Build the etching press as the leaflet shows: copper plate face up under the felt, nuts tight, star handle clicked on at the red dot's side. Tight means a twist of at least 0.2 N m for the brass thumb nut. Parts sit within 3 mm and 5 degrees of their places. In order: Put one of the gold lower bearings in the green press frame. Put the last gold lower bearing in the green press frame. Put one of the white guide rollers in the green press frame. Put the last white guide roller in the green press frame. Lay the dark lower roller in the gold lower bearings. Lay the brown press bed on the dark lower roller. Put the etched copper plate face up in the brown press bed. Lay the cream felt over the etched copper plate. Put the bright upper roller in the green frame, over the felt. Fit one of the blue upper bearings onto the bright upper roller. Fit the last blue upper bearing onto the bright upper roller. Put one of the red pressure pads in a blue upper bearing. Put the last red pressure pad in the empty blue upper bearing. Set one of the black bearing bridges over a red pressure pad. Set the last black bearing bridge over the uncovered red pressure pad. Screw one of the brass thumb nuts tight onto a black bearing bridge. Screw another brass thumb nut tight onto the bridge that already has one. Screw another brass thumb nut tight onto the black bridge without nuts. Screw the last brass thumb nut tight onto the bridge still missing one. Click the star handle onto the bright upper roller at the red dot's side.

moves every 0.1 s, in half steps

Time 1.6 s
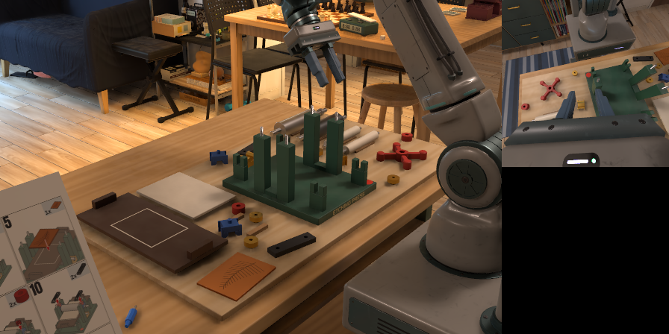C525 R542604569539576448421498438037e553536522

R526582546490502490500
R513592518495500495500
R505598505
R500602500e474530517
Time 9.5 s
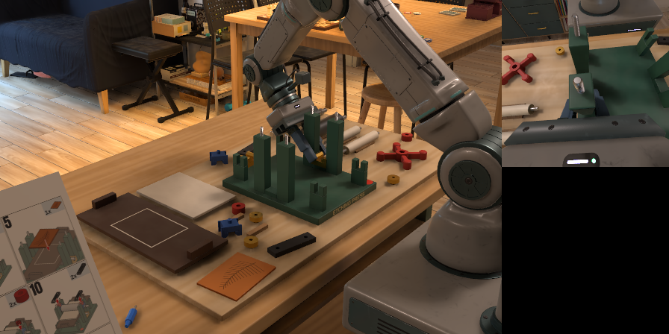C525 R536643560550573453432500427027e538548526

hold
R500504500502498502510
R500504500502498502509
hold
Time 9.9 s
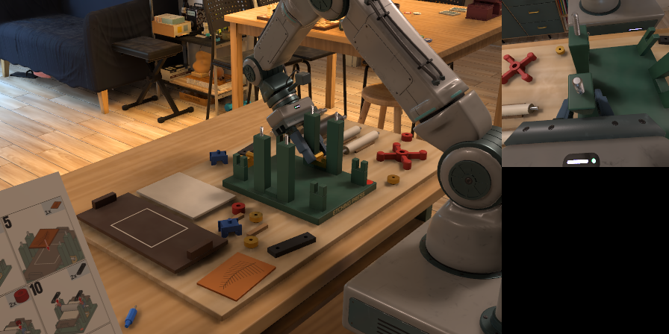C525 R536643560550573454432500426036e538548526

R500502500500500500500
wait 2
R500478500
R500450500
R500424500
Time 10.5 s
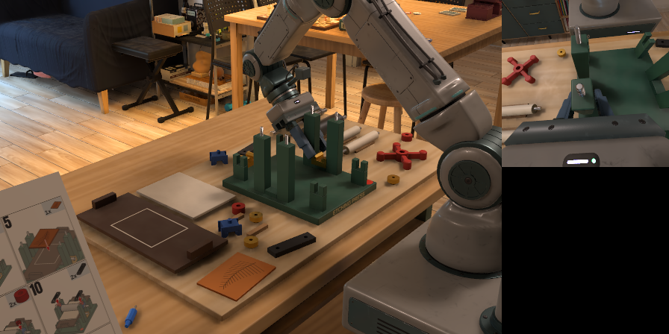C525 R536640560550573454432500426036e540546524

R500414500
R500406502
R500406500
R496410501504504499500
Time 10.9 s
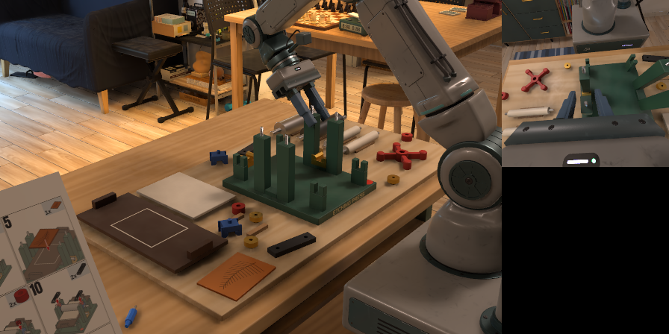C525 R536623561550573454432500426036e545539520

R490422504510510498503
R471454511526528498500
R450492519544544496500
R437518523552558497500
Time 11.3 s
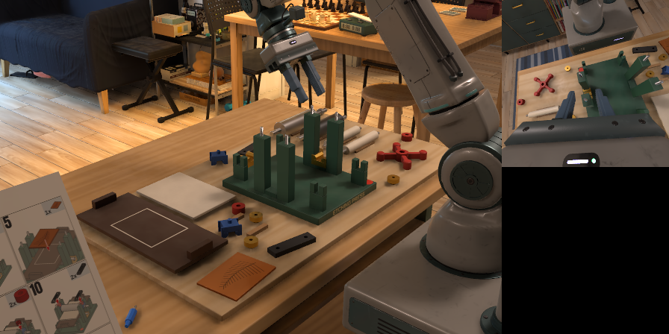C525 R530610563544580459421513440039e548536516

R437528523553562499500e481500475
R437532525549566502500
R435534525547568504500
R435538525544570509500
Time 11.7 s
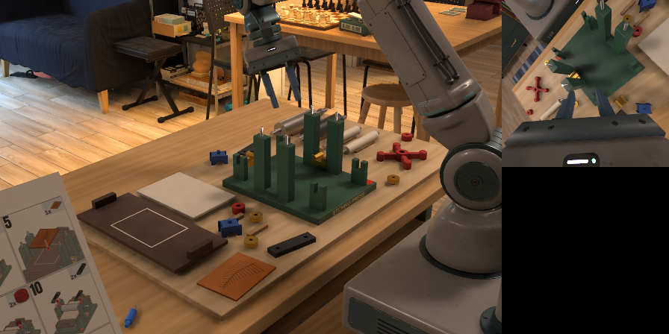C525 R519615567530591472405526481039e544537511

R437542525541570513500
R435552525537572516500
R435560525533572517500
R443574522527564518500
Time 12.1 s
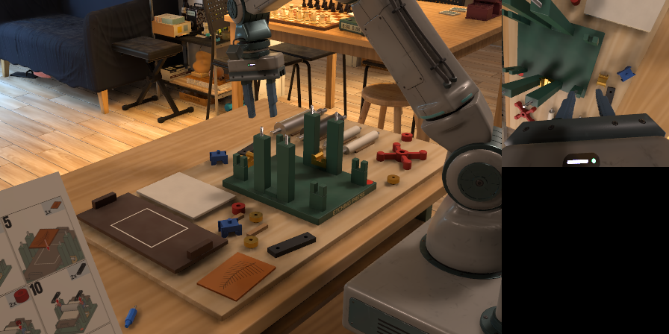C525 R504625573510599489410514541039e540538508

R454580518523554516500
R471576511514536512500
R485564507507518507500
R496540503
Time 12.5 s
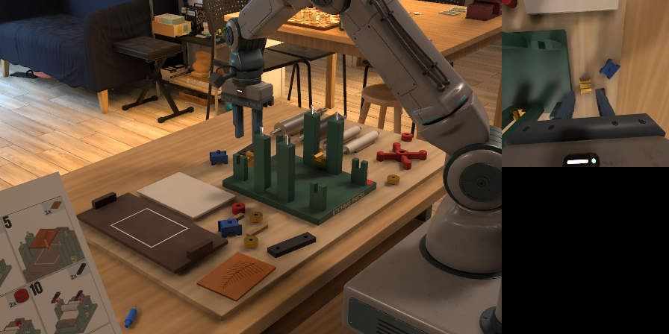C525 R498639575501600499424501565039e534542507

hold
R500502500
hold
hold
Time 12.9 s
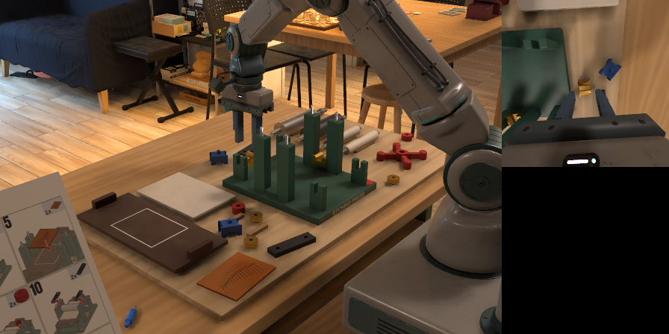C525 R497641575500600499424500565039e534542508

R500518498500496500500
R499534496502494500500
R500540498
R502534498500498500500
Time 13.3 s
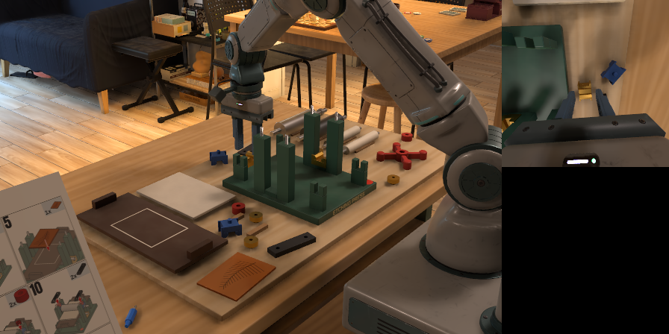C525 R497646575500600500422500563039e532544508

R502526500
R500520500
hold
hold
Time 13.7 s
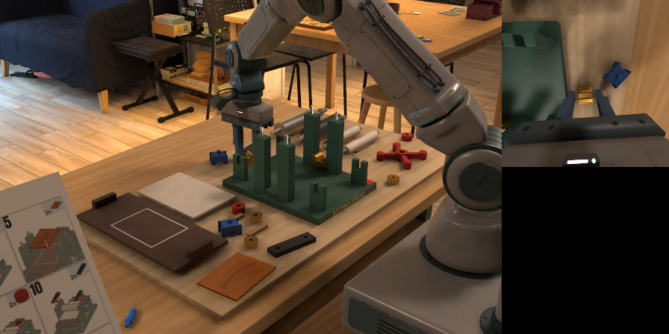C525 R497649575500600500422500563039e531545509

hold
R500502500500500500461
hold
hold
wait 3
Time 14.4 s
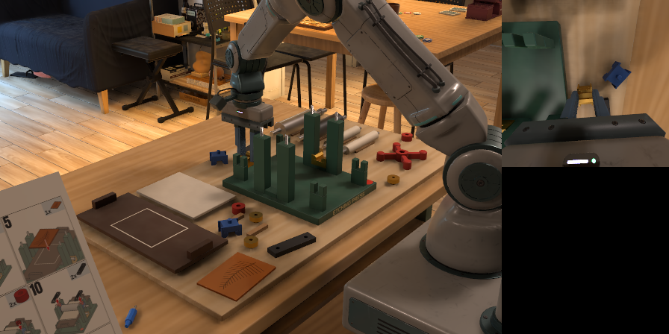C525 R497649575500600500422500563027e531545509

R502476500500498500500e506488485
R505452493500492500500e519476479
R524440472500466500500
R546448449500438500500
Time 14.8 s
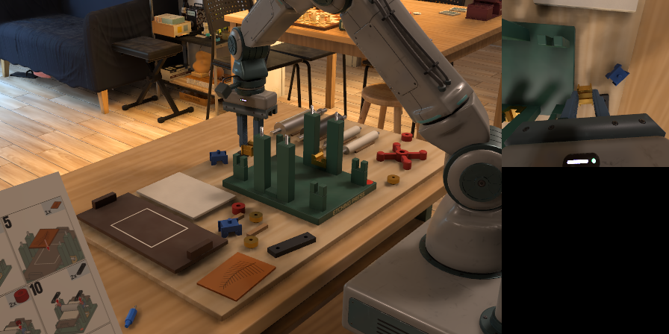C525 R500641571500600500414500550027e535541506

R561458433500418500500
R564468426500410498500
R566474426500408498500
R566476426500408498500
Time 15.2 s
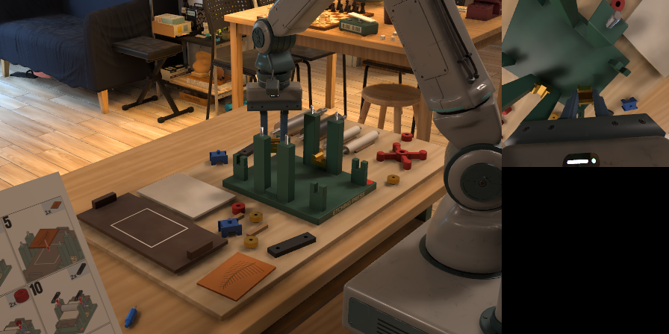C525 R513634557500600500400500490027e553528499

R568480425500410500500
R564488426500410500500
R560512433500418498500
R549534445500430498500
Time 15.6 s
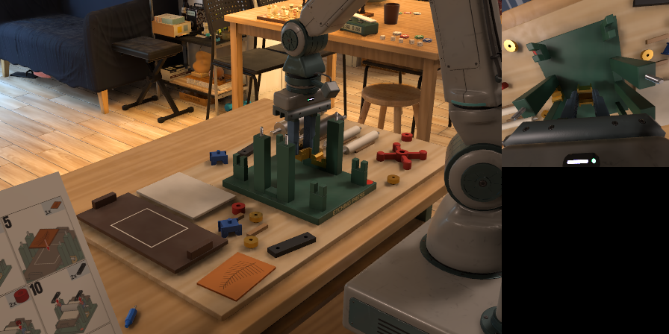C525 R526633543500600500423500436027e571521493

R531550466500456498500
R514548485
R502534498
R498514500498500500500
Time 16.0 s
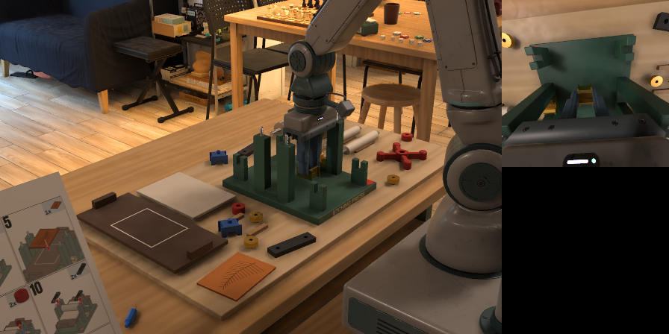C525 R528641540501600500432501426027e570521493

R500502502
hold
hold
R502516498
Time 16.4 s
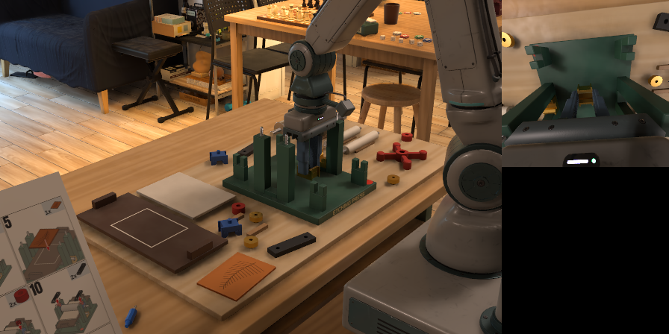C525 R529641540500600500433500426027e570521494

R504528497498500498500
R502528500
R500516502498500498500
R500508500
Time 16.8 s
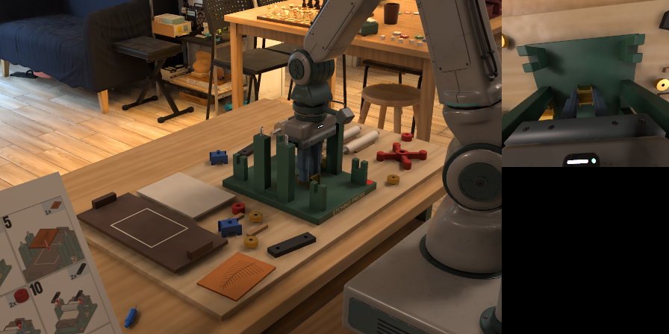C525 R529645540501600498433500426027e566523496

R500506500
hold
hold
R500504500500500500511
hold
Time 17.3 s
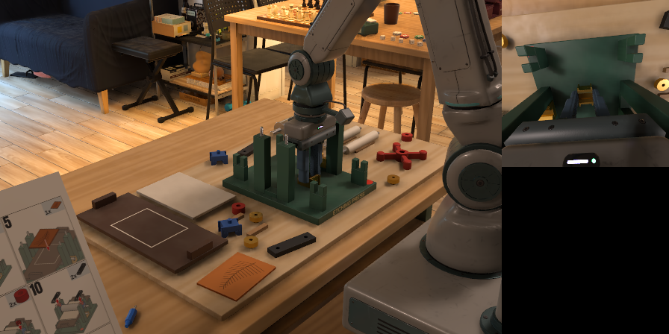C525 R529645540501600498433500426027e566523496

hold
hold
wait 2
R500504500492500491500
R498504500482500481500
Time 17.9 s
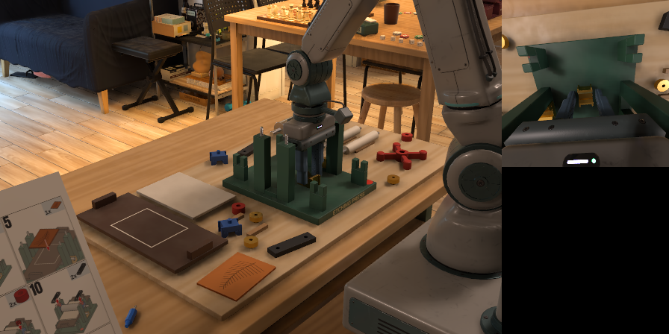C525 R529646539505600495432500426038e565523496

R496506503472500468500
R495504505463500460500e411544538
R495504505457498453500
R493502505455498453500
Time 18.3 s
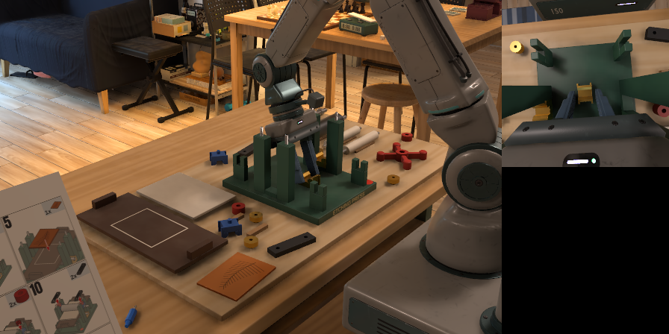C525 R528646540533590471433500426038e548532504

R497500505460500456500
R497500505468500465500
R498500502478500475500
R498502502487500486500
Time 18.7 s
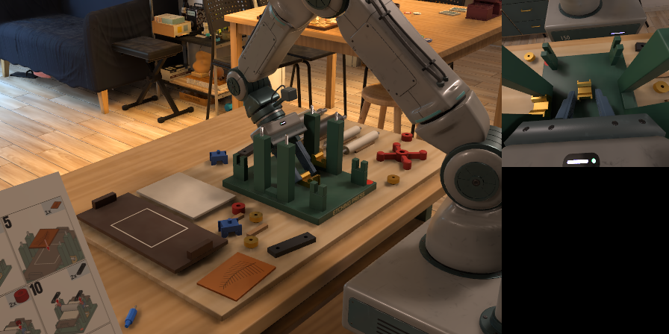C525 R527645541551573454433500426038e534544513

hold
R500502500498500498500
hold
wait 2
R500502500500500500462
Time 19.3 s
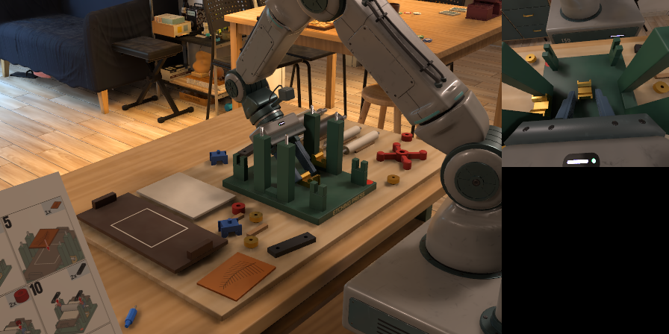C525 R527645541552572453433500426038e533546514

hold
hold
hold
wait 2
R500480500
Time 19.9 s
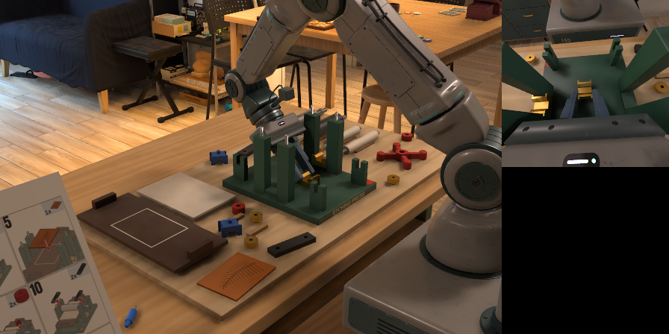C525 R527645541552572453433500426027e533546514

R500454500
R502428500
R502418498
R498412498
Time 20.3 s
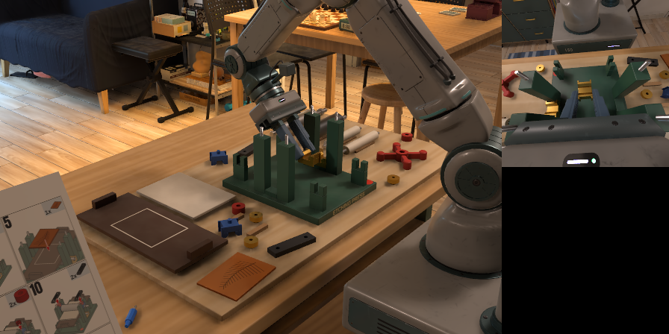C525 R527630541551572453433500426027e538540511

R491412495
R480414489
R466418479
R444426467500500500500
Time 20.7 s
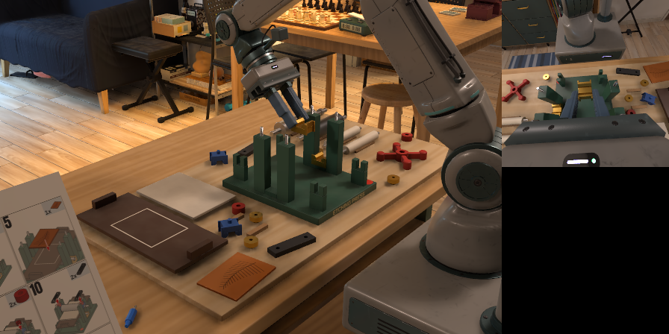C525 R523615539551572453433500426027e544535507

R428440458
R428476458
R444514467e469516487
R471538483
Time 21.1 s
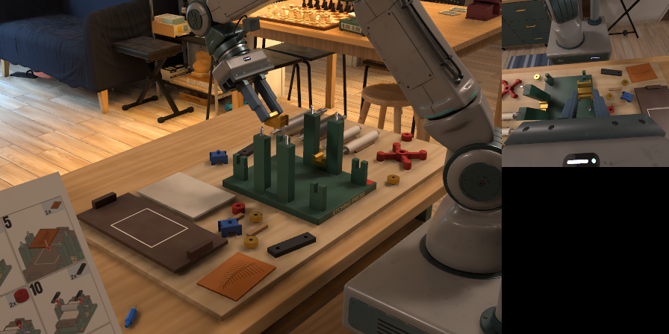C525 R509610531552572453433500426027e540536504

R489540494
R500526500
hold
hold
hold
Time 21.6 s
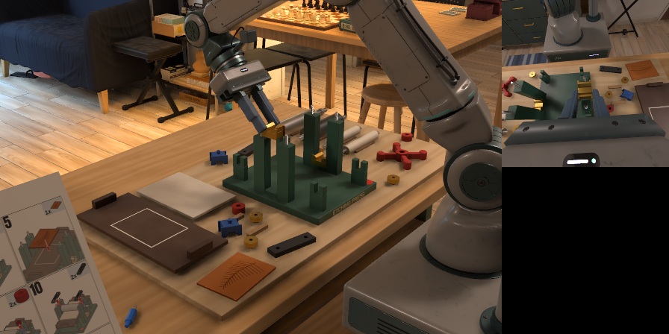C525 R509614531551572453433500426027e538538504

R500502502502500502500
R500504502502502502500
R502506500502502502500
R502508500
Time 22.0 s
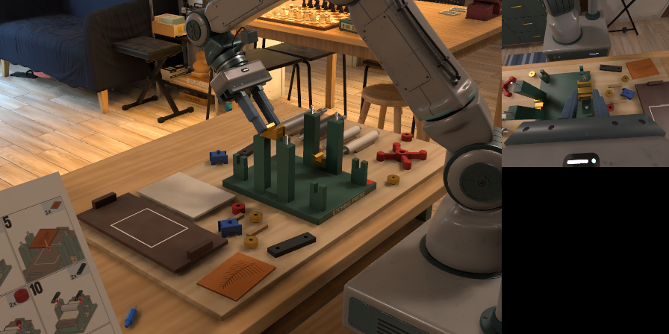C525 R509614531550573454432500427027e538538504

R500510500
R500510500
R500510500
R500508500
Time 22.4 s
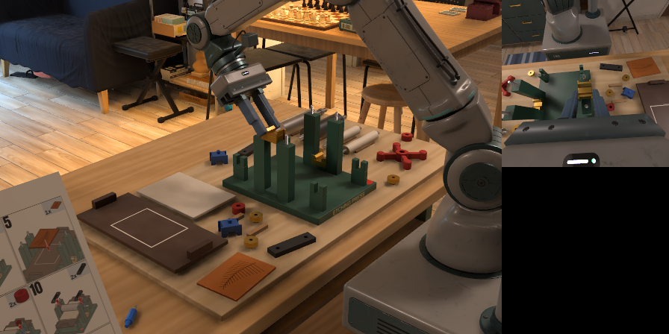C525 R509616531550573454432500427027e538538504

R500506500
hold
hold
R500524500
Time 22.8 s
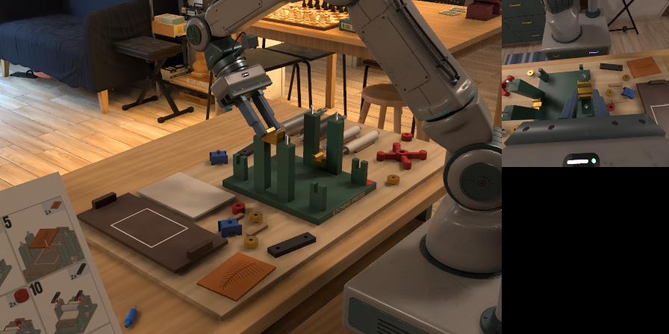C525 R509616531550573454432500427027e538538504

R500546500
R498566502
R498568502
R498572502
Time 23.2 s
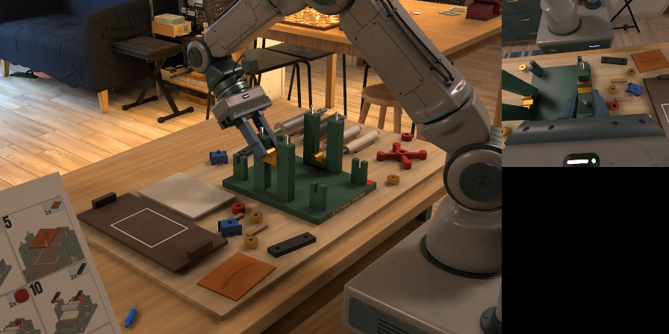C525 R509629531550573454432500427027e534542506

R498568502
R498554502
R498538502
R498528500
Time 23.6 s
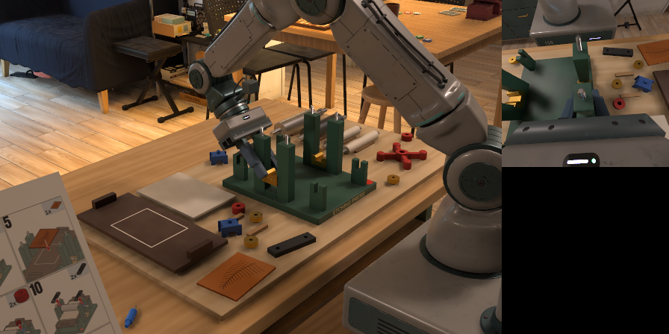C525 R509639531551573454432500426027e530546508

R498522500
R498518500
R498514500
R498510502
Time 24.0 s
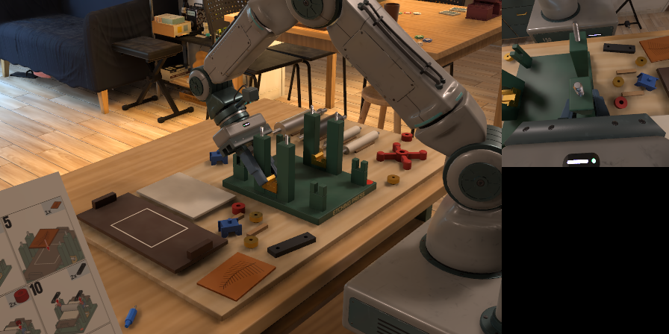C525 R509641531550573454432500426027e529547508

R498506502
R498504502
hold
hold
hold
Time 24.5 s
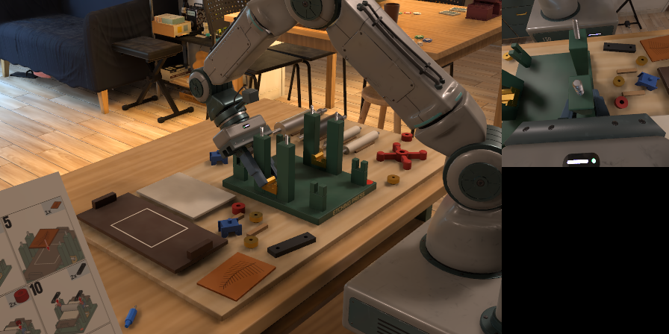C525 R509642531551573454432500426027e528548508

R498502502500500500510
R498502502500500500509
hold
R500500500
